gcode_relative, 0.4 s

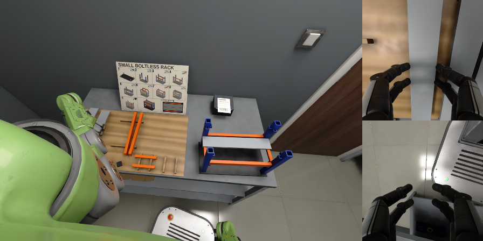R 158 -219 517, -1 -21 -98, -31 93 -19, 40, tips 18 -28 147, 18 28 147, -18 28 147, -18 -28 147. L 365 647 854, 0 0 -100, -26 97 0, 51, tips 18 34 146, 18 -33 146, -18 -33 146, -18 33 146. Base. Head 20 55. Camera 100 28 1626, 54 19 -82, 34 -94 0

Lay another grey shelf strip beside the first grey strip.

T1 G91 G1 X0.0 Y0.0 Z0.0 A0.0 B0.0 C0.0 S39.8
T2 G91 G1 X5.7 Y-8.4 Z50.7 A0.1 B-0.1 C-1.0 S36.3
